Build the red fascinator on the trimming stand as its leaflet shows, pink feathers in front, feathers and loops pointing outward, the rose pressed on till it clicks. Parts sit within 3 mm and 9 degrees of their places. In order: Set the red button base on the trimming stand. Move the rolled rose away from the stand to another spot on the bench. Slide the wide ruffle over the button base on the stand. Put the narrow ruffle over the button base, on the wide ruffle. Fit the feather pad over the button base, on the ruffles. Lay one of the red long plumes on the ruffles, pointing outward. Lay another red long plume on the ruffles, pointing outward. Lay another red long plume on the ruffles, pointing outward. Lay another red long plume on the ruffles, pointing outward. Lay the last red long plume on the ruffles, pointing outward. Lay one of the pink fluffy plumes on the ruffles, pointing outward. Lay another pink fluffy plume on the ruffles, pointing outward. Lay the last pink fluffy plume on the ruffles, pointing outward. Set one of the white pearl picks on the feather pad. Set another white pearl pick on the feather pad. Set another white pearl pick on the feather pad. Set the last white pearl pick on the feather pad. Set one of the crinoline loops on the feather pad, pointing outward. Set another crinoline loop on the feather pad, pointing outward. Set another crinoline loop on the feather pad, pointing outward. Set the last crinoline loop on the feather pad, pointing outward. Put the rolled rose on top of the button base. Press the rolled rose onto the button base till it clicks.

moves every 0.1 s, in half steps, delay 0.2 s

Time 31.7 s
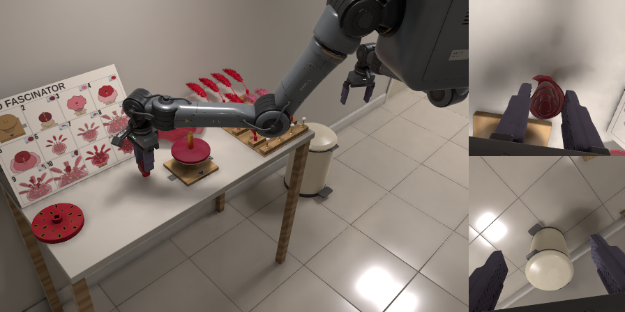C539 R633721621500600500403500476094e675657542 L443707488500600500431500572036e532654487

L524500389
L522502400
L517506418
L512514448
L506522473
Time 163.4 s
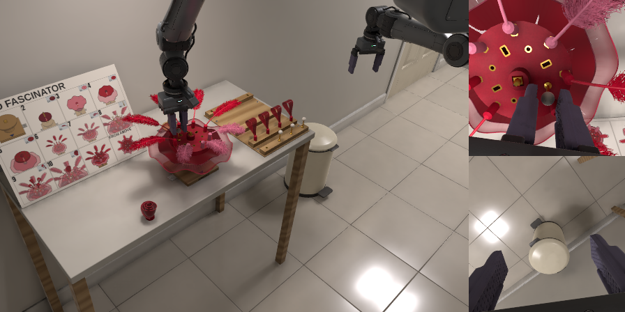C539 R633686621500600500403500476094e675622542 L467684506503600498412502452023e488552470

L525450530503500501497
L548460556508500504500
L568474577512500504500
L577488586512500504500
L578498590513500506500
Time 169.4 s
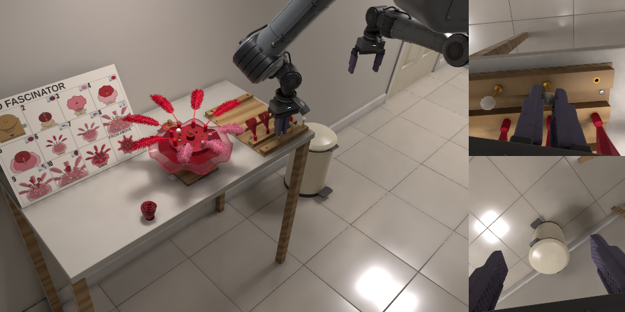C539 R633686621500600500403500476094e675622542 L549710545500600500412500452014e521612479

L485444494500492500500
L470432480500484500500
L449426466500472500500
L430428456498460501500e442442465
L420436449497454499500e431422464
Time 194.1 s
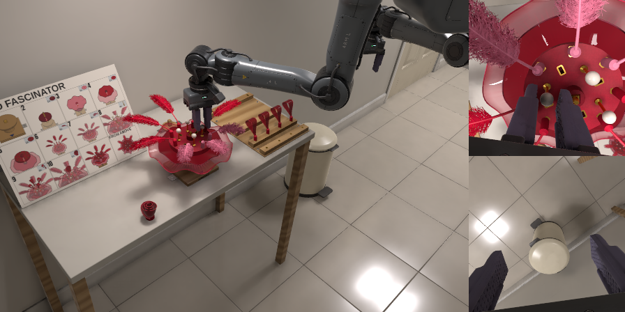C539 R633686621500600500403500476094e675622542 L484685512503600497412501452023e568628484

hold
hold
hold
hold
hold
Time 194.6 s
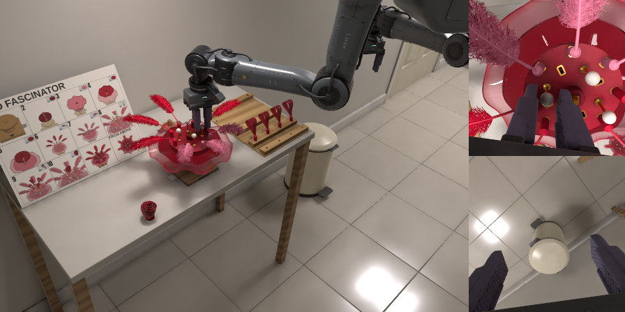C539 R633686621500600500403500476094e675622542 L484685512503600497412501452023e568628484

hold
L500498500
L500484500501500502500
L501470502
L508458510503498509500
L516452522506496517512
L542464543505490515500
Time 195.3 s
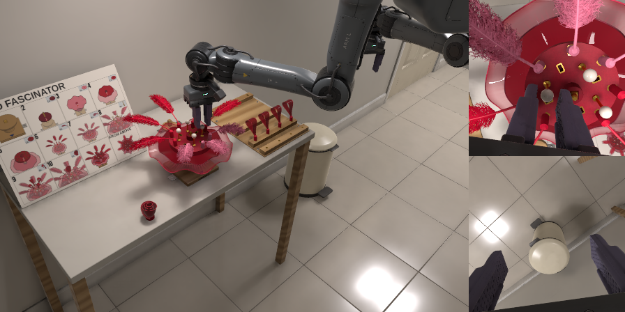C539 R633686621500600500403500476094e675622542 L484681512502600497412501452023e568628484

L561476562504486511500
L573486573505486509500
L578492575504486507500
L580494577504484505500
L578496577504484505500
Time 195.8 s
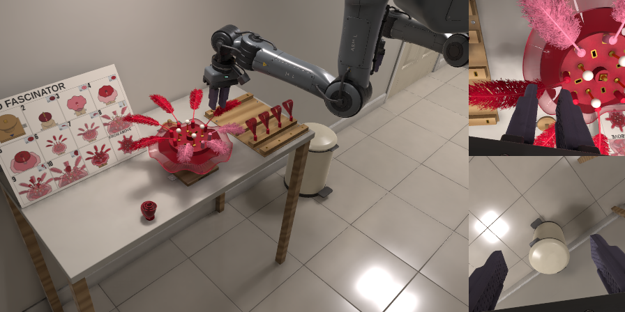C539 R633686621500600500403500476094e675622542 L496672525489599501418492444030e577627474

L576504576503484503500
L573518568500486500500
L558544553494490496500
L539568535489492493500
L522582516486496490500
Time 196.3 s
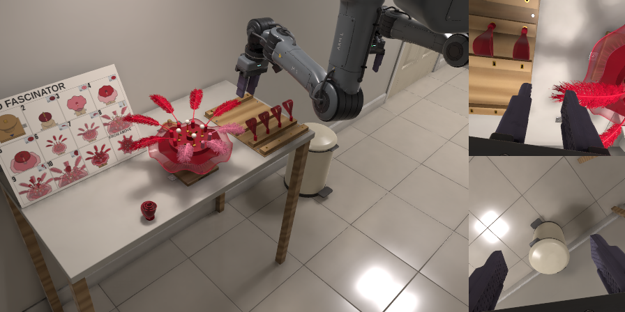C539 R633686621500600500403500476094e675622542 L518673545485599500427489433035e566625464

L509582503484498489500
L504566499486500490500
L501542497492500494500
L501520497497500497500
hold
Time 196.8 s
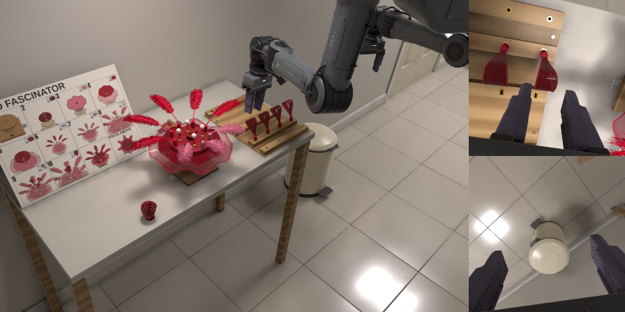C539 R633686622500600500403500476094e675622542 L524694550494599486429486431035e564627476

L498500501
hold
hold
hold
L496516501499502498500
L494534500497504497497
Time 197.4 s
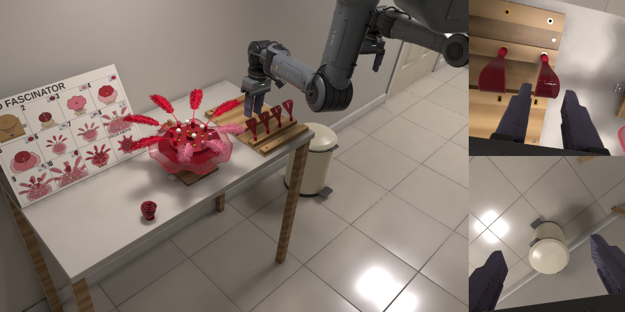C539 R633686621500600500403500476094e675622542 L524696550495599486428486431035e564627477

L496540499497504499500
L498538494
L500524494
L499508498500500500497
hold
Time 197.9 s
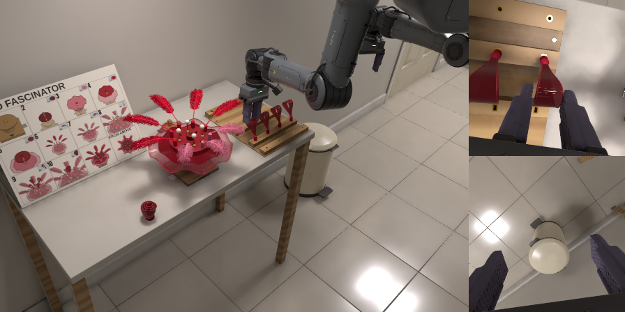C539 R633686621500600500403500476094e675622542 L523704549496599484427486433032e565628480

L501498502500500500497
hold
hold
L498500501500500500497
hold
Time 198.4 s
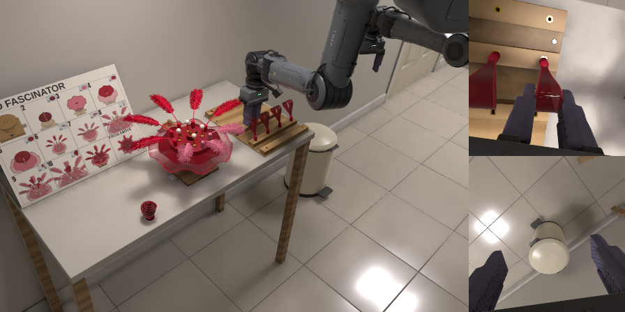C539 R633686621500600500403500476094e675622542 L523705549496599484427486433027e565628480

L500500500
L500500500500500500497
L500490500
L500474500
L500450500503500503497
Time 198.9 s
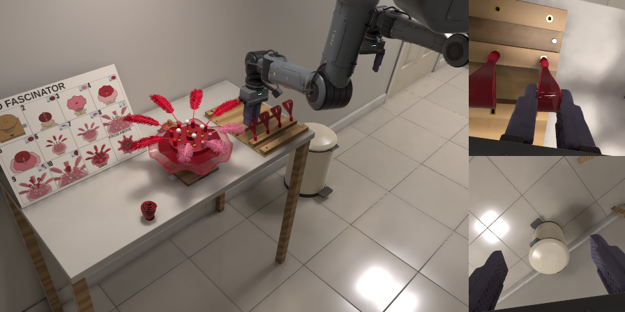C539 R633686621500600500403500476094e675622542 L523705549496599484427486433024e565628480

L498424501508500506500
L495402497511496507500
L490386495511492509500
L481382487514482510497
L468386475514470510500
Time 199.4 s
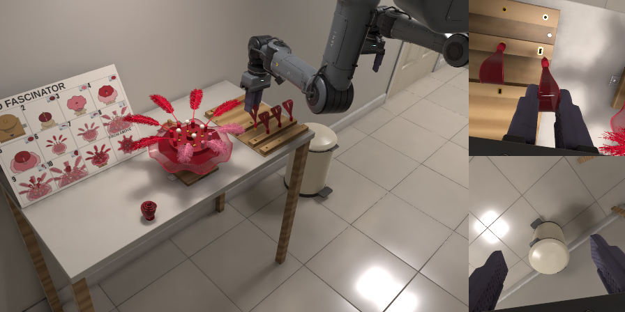C539 R633686621500600500403500476094e675622542 L523688549492599489428487432022e564627473

L454400458515456508500
L439416442515440506500
L427440427514426504500
L418464420513418502497
L415482415513412500500
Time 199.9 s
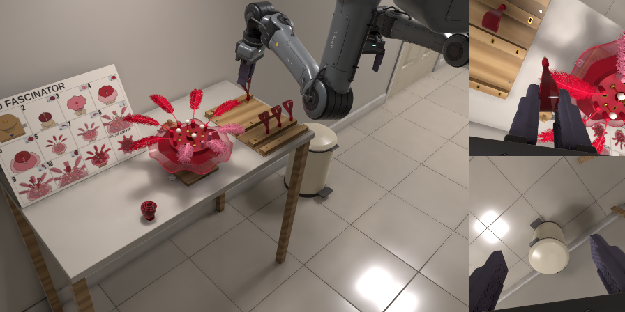C539 R633686621500600500403500476094e675622542 L512659540486599499456493410020e561624463

L412490411513410500500
L412496411510410499500
L412502411509410497500
L414512413507410496500
L419528415505414490500
